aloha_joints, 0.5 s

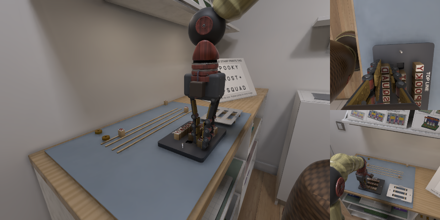R joints -38 -12 33 111 0 48 -74, 353 253 50, 0 -1 -100, 92 38 0, 17. Torso joints 91. Camera 68 533 261, 83 -47 -31, -50 -86 -3
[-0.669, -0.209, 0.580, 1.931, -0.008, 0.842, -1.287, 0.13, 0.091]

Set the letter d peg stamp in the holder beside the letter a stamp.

[-0.669, -0.208, 0.581, 1.931, -0.008, 0.840, -1.288, 0.21, 0.091]
